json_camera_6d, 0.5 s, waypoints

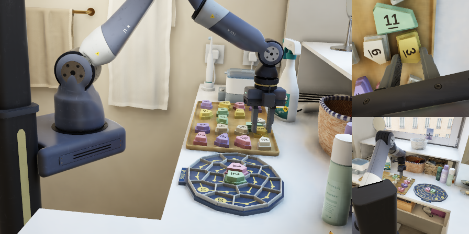R 250 33 1226, -4 96 29, 99 1 11, 33. Base. Camera 414, 4 -96 -29
{"arm": {"position": [0.250, 0.033, 1.226], "rotation": [-0.103, -0.292, 0.951, 0.994, 0.006, 0.109], "gripper": 0.033}, "base": [0.000, 0.000, 0.000]}

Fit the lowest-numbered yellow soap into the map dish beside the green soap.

{"arm": {"position": [0.251, 0.021, 1.223], "rotation": [-0.103, -0.292, 0.951, 0.994, 0.005, 0.109], "gripper": 0.028}, "base": [0.000, 0.000, 0.000]}
